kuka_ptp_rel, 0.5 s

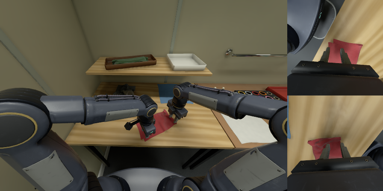R joints -5 13 10 107 -23 67 -90, 398 -183 47, 0 0 -100, -90 -43 0, 34. L joints -41 23 8 110 -18 65 -6, 308 -11 44, 1 0 -100, 90 43 1, 34. Torso joints 308. Base. Head 0 42. Camera 55 -1 549, 74 0 -67, 0 -100 0

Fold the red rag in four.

R: PTP_REL {A1 -0.60, A2 1.65, A3 -0.05, A4 3.21, A5 -1.39, A6 -4.57, A7 2.82}
L: PTP_REL {A1 -0.06, A2 1.09, A3 -0.45, A4 3.70, A5 -1.39, A6 -4.84, A7 1.69}
